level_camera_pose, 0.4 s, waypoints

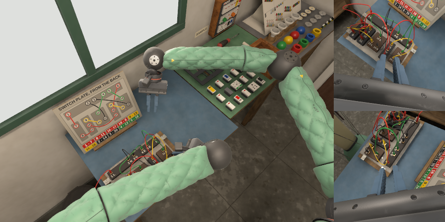R -46 822 506, -5 79 -61, -100 -1 7, 17. L 43 803 289, -54 80 24, 40 0 92, 17. Base. Camera 1028, 2 86 52, 100 -2 0
R489705377495579439400499507017 L511701322446580524540500592017 B500500500

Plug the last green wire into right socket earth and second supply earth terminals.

R494697379496587451400500507057 L498694302456588520540500592057
